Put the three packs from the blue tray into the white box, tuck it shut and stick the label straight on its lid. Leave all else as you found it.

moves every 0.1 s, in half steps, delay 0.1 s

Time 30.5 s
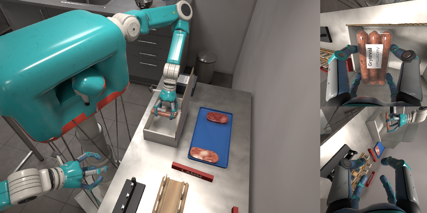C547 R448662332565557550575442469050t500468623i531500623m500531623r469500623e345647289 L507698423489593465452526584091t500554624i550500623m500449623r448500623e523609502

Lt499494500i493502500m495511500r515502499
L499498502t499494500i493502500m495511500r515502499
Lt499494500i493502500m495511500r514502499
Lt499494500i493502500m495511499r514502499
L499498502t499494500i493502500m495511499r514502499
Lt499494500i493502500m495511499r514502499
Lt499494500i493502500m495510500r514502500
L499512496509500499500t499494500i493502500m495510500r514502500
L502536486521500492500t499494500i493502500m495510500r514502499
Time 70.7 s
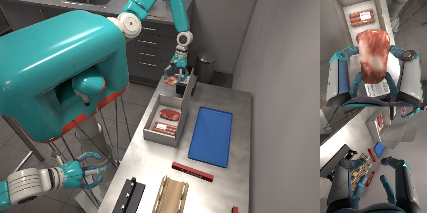C547 R448662332565557550575442469050t500468623i531500623m500531623r469500623e345648289 L519680465482594472405476480085t500552623i546500623m500453623r453500623e506567509

L463510405499490497500i491502499m497512499r515502499
L467516410498488499500t500493500i491502499m497512499r515502499
L474526416496486499500i491502499m497512499r515502498
L478538424496484499500i491502499m497512499r515502498
L484546438497482501500i491502499m497512499r515502498
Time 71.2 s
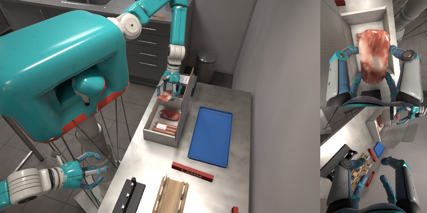C547 R448662332565557550575442469050t500468623i531500623m500531623r469500623e345648289 L510687438487594468408477469085t500551623i547500623m500453623r453500623e520582504

L490550459497482503500i490502499m497512499r514502498
L495546477499484504500i490502499m497512499r514502498
L497538491499488504500i491502499m497512499r514502498
L499522497499492502500i491502500m497511500r514502499
L500508500i491502500m497511500r514502499
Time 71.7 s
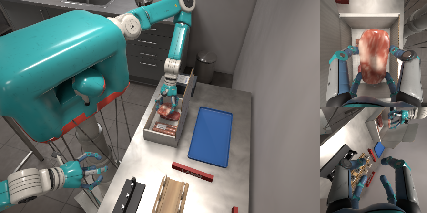C547 R448662332565557550575442469050t500468623i531500623m500531623r469500623e345648289 L509698432488593465413473459085t500551623i547500623m500453623r453500623e525596501

Li491502499m497512499r515502498
Li490502499m497512499r516502498
Li490502499m497512499r515502498
L502512501508500496500i491502499m497512499r514502499
L504532501519500493500i491502499m497512499r514502499e519540474
L506546500526500491500i491502500m496512499r515502499e524556464
